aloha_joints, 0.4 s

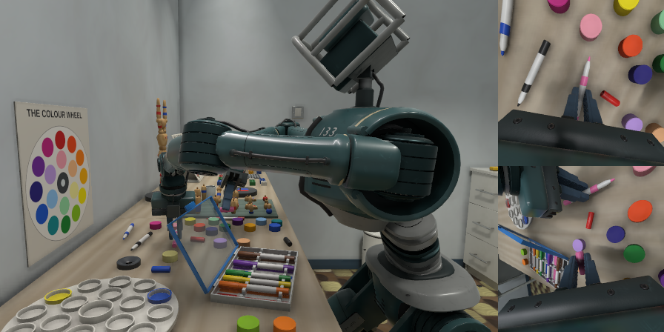R joints 119 78 -122 135 105 -51 40, 346 -182 94, 16 54 -83, 22 -84 -50, 13. L joints 95 -6 -106 66 -75 64 -12, 482 -142 27, 3 -24 -97, -99 -16 1, 11. Torso joints 273. Base. Camera 289 728 331, -1 -99 -13, -100 1 1
[1.660, -0.107, -1.843, 1.147, -1.312, 1.117, -0.205, 0.10, 2.076, 1.362, -2.121, 2.359, 1.826, -0.896, 0.699, 0.12, 0.273, 0.000, 0.000, 0.000]

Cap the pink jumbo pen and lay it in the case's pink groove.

[1.807, -0.010, -1.738, 1.271, -1.227, 1.204, -0.067, 0.00, 2.076, 1.363, -2.121, 2.359, 1.825, -0.896, 0.700, 0.00, 0.273, 0.000, 0.000, 0.000]
